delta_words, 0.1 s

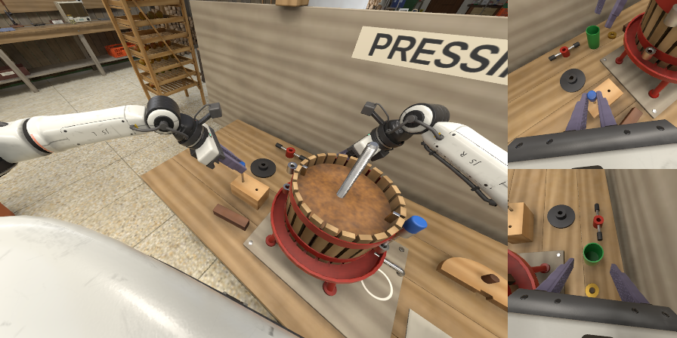R 278 413 422, -30 87 40, 80 0 60, 86. L -44 388 376, 54 81 22, 38 0 -93, 21. Base. Camera 530, 0 73 68, 100 0 0

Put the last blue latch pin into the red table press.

R right 0 L up 34 tipaway 0 close 21 B500500500
